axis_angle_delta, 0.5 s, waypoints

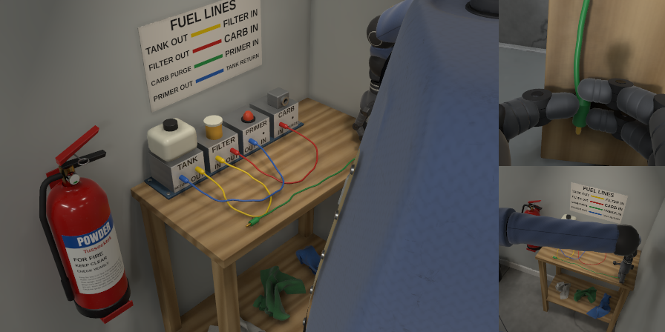R 280 -1000 13, -1 0 -100, 94 -34 -1, 2, tips 0 -14 157, 15 5 160, -15 15 160. Base. Camera 64 424 919, 34 -75 -57, -92 -39 -4

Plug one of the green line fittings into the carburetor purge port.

position: 1.8 -0.8 5.5; rotation: 0.10 -0.18 0.98 6.5; gripper: 0.0; thumb: 0.0 1.5 -0.9; index: 0.0 -1.4 -0.9; middle: 0.0 -1.5 -0.8
base: 0.0 0.0 0.0
